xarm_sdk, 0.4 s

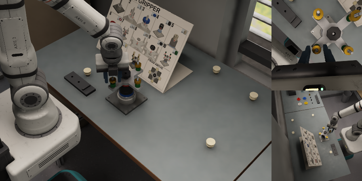R 331 -101 157, 11 16 -98, 77 -64 -1, 36. Base. Camera -301 -833 1068, 50 49 -71, 70 -72 0
arm.set_servo_cartesian([331.1, -101.0, 156.9, -179.2, -11.0, 50.4])
arm.set_gripper_position(276)
base.move(0.0, 0.0, 0.0)

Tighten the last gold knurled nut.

arm.set_servo_cartesian([330.7, -102.6, 156.6, -179.5, -0.3, 56.5])
arm.set_gripper_position(252)
base.move(0.1, 0.0, 0.0)
